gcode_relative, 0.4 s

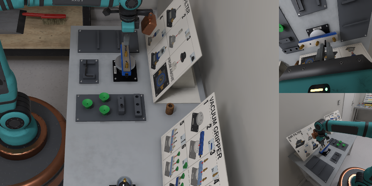R 545 41 143, -1 2 -100, 7 100 2, 8. Camera 343 -1339 1370, 13 66 -74, 99 -12 7

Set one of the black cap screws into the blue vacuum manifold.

G91 G1 X0.0 Y0.0 Z-9.7 A0.0 B0.0 C0.0 S0.0
